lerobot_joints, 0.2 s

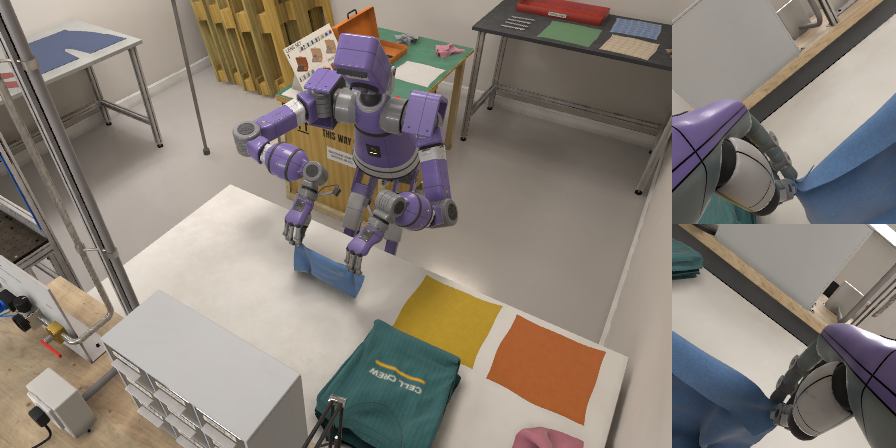R joints 110 34 -93 117 31 -86 92, 549 -61 949, 22 -2 -97, 97 -8 23, 0, tips 15 43 123, 21 56 125, 4 55 125, -12 51 121. L joints 59 25 -19 111 30 -81 12, 585 143 948, 21 -7 -97, -93 31 -22, 0, tips 15 -44 122, 21 -57 125, 4 -53 123, -13 -51 122. Torso joints 415. Base. Camera 1565 534 2067, -68 -31 -67, -40 92 -2
{"right_j1.pos": 110.0, "right_j2.pos": 34.5, "right_j3.pos": -93.5, "right_j4.pos": 117.2, "right_j5.pos": 30.9, "right_j6.pos": -86.1, "right_j7.pos": 91.9, "right_grip.pos": 0, "right_thumb_x.pos": 15.4, "right_thumb_y.pos": 43.0, "right_thumb_z.pos": 122.6, "right_index_x.pos": 21.2, "right_index_y.pos": 56.5, "right_index_z.pos": 125.2, "right_middle_x.pos": 3.8, "right_middle_y.pos": 55.1, "right_middle_z.pos": 124.8, "right_ring_x.pos": -12.4, "right_ring_y.pos": 51.5, "right_ring_z.pos": 121.5, "left_j1.pos": 59.4, "left_j2.pos": 25.2, "left_j3.pos": -18.9, "left_j4.pos": 111.2, "left_j5.pos": 29.7, "left_j6.pos": -80.8, "left_j7.pos": 11.8, "left_grip.pos": 0, "left_thumb_x.pos": 14.9, "left_thumb_y.pos": -44.5, "left_thumb_z.pos": 122.1, "left_index_x.pos": 20.8, "left_index_y.pos": -56.6, "left_index_z.pos": 125.3, "left_middle_x.pos": 3.9, "left_middle_y.pos": -52.9, "left_middle_z.pos": 123.3, "left_ring_x.pos": -12.9, "left_ring_y.pos": -51.4, "left_ring_z.pos": 121.8, "t1.pos": 414.6, "forward.pos": 0.0, "left.pos": 0.0, "turn_left.pos": 0.0}

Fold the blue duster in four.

{"right_j1.pos": 108.0, "right_j2.pos": 33.6, "right_j3.pos": -93.4, "right_j4.pos": 109.7, "right_j5.pos": 31.3, "right_j6.pos": -80.2, "right_j7.pos": 88.7, "right_grip.pos": 0, "right_thumb_x.pos": 16.3, "right_thumb_y.pos": 51.8, "right_thumb_z.pos": 119.4, "right_index_x.pos": 20.5, "right_index_y.pos": 49.6, "right_index_z.pos": 122.9, "right_middle_x.pos": 4.0, "right_middle_y.pos": 52.5, "right_middle_z.pos": 123.6, "right_ring_x.pos": -12.4, "right_ring_y.pos": 52.1, "right_ring_z.pos": 121.5, "left_j1.pos": 61.9, "left_j2.pos": 23.0, "left_j3.pos": -20.9, "left_j4.pos": 102.5, "left_j5.pos": 29.1, "left_j6.pos": -77.4, "left_j7.pos": 9.6, "left_grip.pos": 0, "left_thumb_x.pos": 16.4, "left_thumb_y.pos": -51.6, "left_thumb_z.pos": 119.3, "left_index_x.pos": 20.5, "left_index_y.pos": -49.2, "left_index_z.pos": 122.9, "left_middle_x.pos": 3.9, "left_middle_y.pos": -52.6, "left_middle_z.pos": 123.1, "left_ring_x.pos": -12.9, "left_ring_y.pos": -51.4, "left_ring_z.pos": 121.8, "t1.pos": 414.6, "forward.pos": 0.1, "left.pos": -0.1, "turn_left.pos": 0.0}
